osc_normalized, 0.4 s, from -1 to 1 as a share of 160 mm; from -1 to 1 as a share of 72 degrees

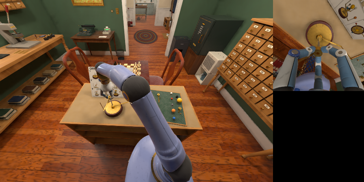R 457 390 185, -5 2 -100, 29 -96 -3, 18, tips 0 -18 146, 14 8 145, -15 8 146. Base. Camera 20 156 739, 68 4 -74, 6 -100 0

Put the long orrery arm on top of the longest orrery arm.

[0.001, -0.008, -0.130, 0.000, 0.011, 0.000, 0.95, 0.000, 0.000, 0.000, 0.000, 0.000, 0.000, 0.000, 0.000, 0.000, 0.000, 0.000, 0.000]
